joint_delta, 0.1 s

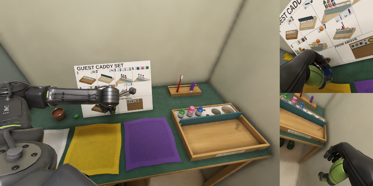R joints 2 54 24 125 64 -93 5, 386 -381 196, -1 -2 -100, 97 24 -1, 42, tips 15 18 124, 21 75 125, 4 75 125, -12 76 122, -28 78 109. L joints 58 74 -76 125 38 -95 111, 396 386 93, 0 1 -100, -52 -85 -1, 16, tips 16 -31 124, 21 -62 125, 4 -63 126, -12 -57 122, -27 -58 109. Torso joints 434. Base. Head 30 42. Camera 93 42 610, 64 37 -67, 50 -87 0

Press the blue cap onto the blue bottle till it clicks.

R500500500500500500500501t500499500i500500500m500501500r500500500l500501500 L529463519499519465466485t500491497i500506498m500505498r500500500l500500500 B500500500 E499500
